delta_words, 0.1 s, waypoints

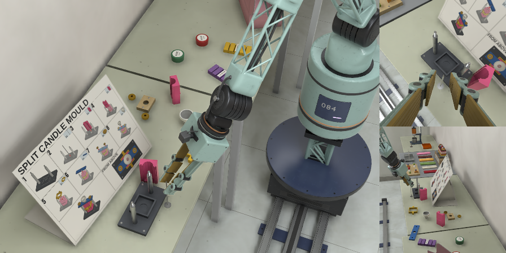R -60 1296 892, -50 85 -17, -32 0 95, 34. Base. Camera 1419, 0 76 65, 100 0 0

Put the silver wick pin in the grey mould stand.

R left 3 down 9 near 1 cw 1 B500500500
